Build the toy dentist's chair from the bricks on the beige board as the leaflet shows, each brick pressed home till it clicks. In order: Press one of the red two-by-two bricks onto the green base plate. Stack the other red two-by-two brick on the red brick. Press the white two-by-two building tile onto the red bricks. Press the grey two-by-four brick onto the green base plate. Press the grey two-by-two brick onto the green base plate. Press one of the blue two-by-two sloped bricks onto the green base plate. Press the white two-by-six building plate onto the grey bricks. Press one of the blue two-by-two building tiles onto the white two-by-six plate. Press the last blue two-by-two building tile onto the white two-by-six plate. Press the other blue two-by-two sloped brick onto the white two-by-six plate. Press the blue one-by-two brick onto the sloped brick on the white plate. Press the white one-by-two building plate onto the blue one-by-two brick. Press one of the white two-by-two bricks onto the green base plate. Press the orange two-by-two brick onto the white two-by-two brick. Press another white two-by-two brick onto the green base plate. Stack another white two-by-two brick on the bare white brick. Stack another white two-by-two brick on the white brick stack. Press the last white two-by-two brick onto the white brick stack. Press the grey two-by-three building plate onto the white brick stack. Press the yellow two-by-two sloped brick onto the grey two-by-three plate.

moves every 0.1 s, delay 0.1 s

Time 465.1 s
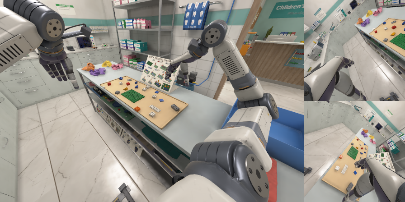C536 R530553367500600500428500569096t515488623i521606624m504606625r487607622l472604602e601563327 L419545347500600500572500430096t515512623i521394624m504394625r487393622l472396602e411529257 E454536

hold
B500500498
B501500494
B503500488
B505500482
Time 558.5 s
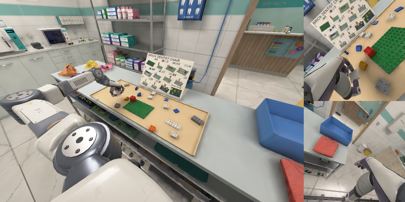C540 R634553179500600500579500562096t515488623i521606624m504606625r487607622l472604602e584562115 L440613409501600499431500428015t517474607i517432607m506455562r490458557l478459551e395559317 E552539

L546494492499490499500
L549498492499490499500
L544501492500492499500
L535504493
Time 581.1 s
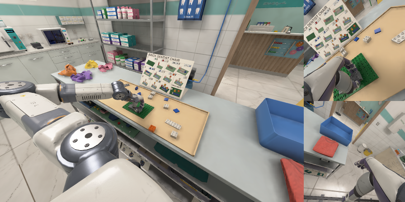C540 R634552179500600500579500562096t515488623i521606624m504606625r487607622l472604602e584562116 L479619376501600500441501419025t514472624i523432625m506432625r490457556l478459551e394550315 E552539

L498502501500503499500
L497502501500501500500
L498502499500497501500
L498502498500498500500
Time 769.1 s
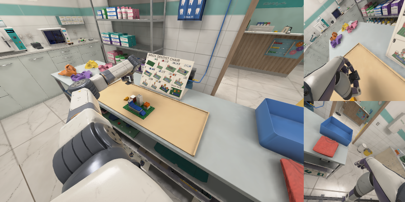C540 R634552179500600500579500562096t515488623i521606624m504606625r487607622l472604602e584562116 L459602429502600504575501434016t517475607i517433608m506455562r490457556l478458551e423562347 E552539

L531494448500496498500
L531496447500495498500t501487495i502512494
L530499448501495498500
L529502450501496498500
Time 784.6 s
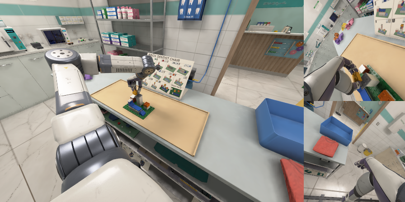C540 R634552179500600500579500562096t515488623i521606624m504606625r487607622l472604602e584562115 L476596394490599490574501432026t515474624i524434625m506434626r490457556l478459551e427531345 E552539

hold
L500500500
hold
hold
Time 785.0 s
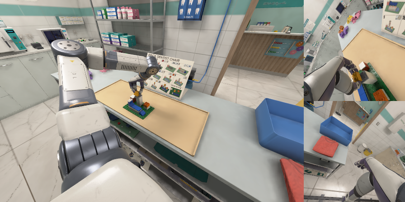C540 R634553179500600500579500562096t515488623i521606624m504606625r487607622l472604602e584562116 L477596393491599489579501439026t515474624i524434625m506434626r490457556l478459551e430529346 E552539

hold
hold
hold
L500501501
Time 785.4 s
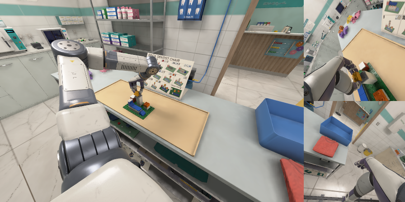C540 R634553179500600500579500562096t515488623i521606624m504606625r487607622l472604602e584562116 L477596393491599489579501439026t515474624i524434625m506434626r490457556l478459551e429529346 E552539

hold
L501500500500499500500
hold
L500500500
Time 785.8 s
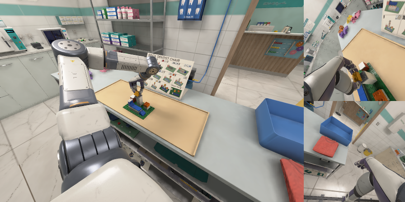C540 R634553179500600500579500562096t515488623i521606624m504606625r487607622l472604602e584562115 L477596393491599489579500439026t515474624i524434625m506434626r490457556l478459551e430528346 E552539

L499503500
L499507499500499501500
L500508499499498501500
L500505501499498501500
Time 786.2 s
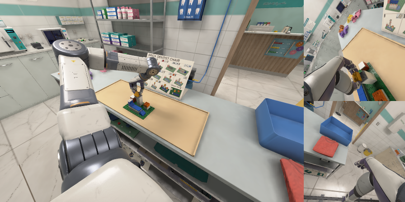C540 R634553179500600500579500562096t515488623i521606624m504606625r487607622l472604602e584562115 L477599392490599488580501440026t515474624i524434625m506434626r490457556l478459551e431529347 E552539

L500502502500500500500
L501501502500503500500
L501501501500502500500
L502501500500498500500
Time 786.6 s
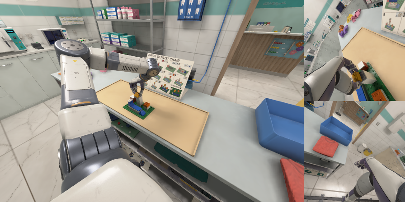C540 R634553180500600500579500562096t515488623i521606624m504606625r487607622l472604602e584562116 L477599393490599488579501439026t515475624i524434625m506434626r490457556l478459551e431529347 E552539

Lt503470489
L501501499500501500500
hold
L499501499
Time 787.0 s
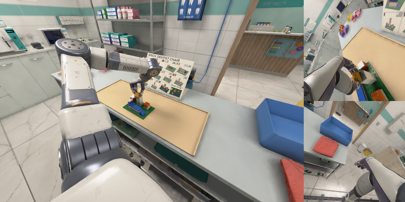C540 R634553179500600500579500562096t515488623i521606624m504606625r487607622l472604602e584562116 L478599393490599488580501440026t515474624i524434625m506434626r490457556l478459551e431529347 E552539

L499501500500499500500
hold
L500505500
L500512500
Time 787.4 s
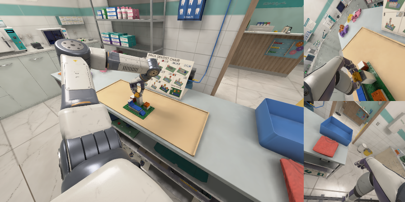C540 R634553180500600500579500562096t515488623i521606624m504606625r487607622l472604602e584562116 L477599393490599488580501440026t515474624i524434625m506434626r490457556l478459551e431529347 E552539

L500514500
hold
Lt503469489i498516495m499517493
Lt504468488i498517495
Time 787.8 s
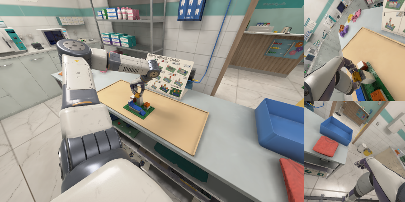C539 R634553180500600500579500562096t515488623i521606624m504606625r487607622l472604602e584562116 L478600394490599489580502440025t514474624i524434625m506434625r490457556l478459551e432529348 E552539

hold
L499509500t503477493i498512497m500513496
L499506501t501493499i499504499m500504499
L499503501t500501500i500499500m500499500
L499502500t500503500i500497500m500497500
L500501500t500504500i500495500m500494500
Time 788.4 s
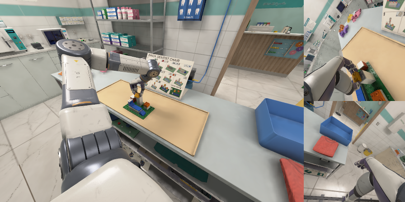C540 R634553180500600500579500562096t515488623i521606624m504606625r487607622l472604602e584562116 L477600393490599488580501440029t514476624i524432625m506432626r490457556l478459551e432529347 E552539

Lt500507500i500491500m500491500r500502504l500501504
L500497500t501505500i500494500m500494500r500501504l500501503
L500494500t501502500i500498500m500498500r500501507l501503504
L499487500r500501505l501501504
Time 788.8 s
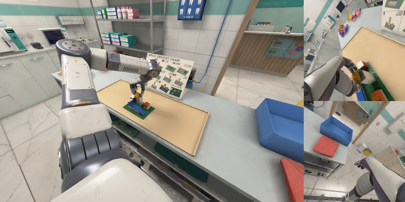C540 R634553179500600500579500562096t515488623i521606624m504606625r487607622l472604602e584562116 L477600393490599488580501440043t515482624i524424625m506424626r490459560l478460554e432529347 E552539

L497475501r500501505l501500504e499482492
L494463503r500500502e501467486
L486455507r500500501l500500502e497465481
L476457511r500500501e488479481
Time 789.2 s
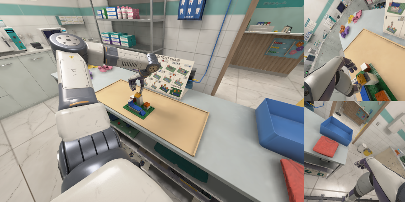C540 R634553179500600500579500562096t515488623i521606624m504606625r487607622l472604602e584562115 L476589394490599488580501440042t515482624i524425625m506425626r490460565l479461559e431519342 E552539

L466464516e481492483
L459474520e479499485
L455483522e480502487
L455491522e483503489
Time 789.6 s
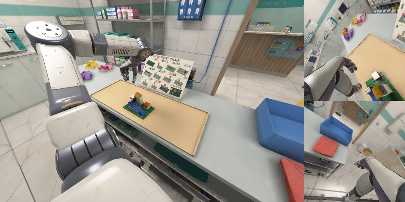C540 R634552179500600500579500562096t515488623i521606624m504606625r487607622l472604602e584562115 L462575400490599488580501440042t515482624i524425625m506425626r490460566l479461560e423517336 E552539

L463499517
L472504513
L486504507
hold
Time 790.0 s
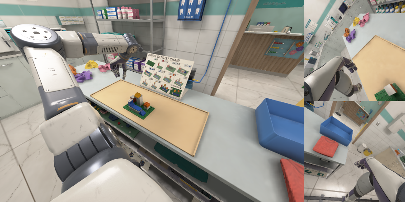C540 R634553179500600500579500562096t515488623i521606624m504606625r487607622l472604602e584562116 L448575407490599488580501440042t515482624i524425625m506425626r490460566l479461560e419519334 E552539

hold
hold
L500500500
hold
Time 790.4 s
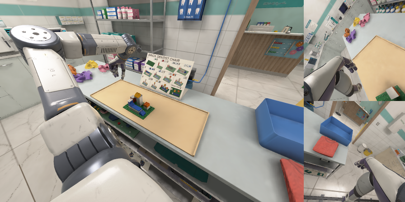C540 R634553179500600500579500562096t515488623i521606624m504606625r487607622l472604602e584562116 L448575407490599488580501440042t515482624i524425625m506425626r490460566l479461560e419519334 E552539

hold
hold
hold
hold
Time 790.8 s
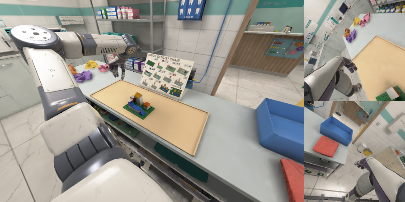C540 R634553179500600500579500562096t515488623i521606624m504606625r487607622l472604602e584562115 L448575407490599488580501440042t515482624i524425625m506425626r490460566l479461560e419519334 E552539

hold
hold
hold
hold
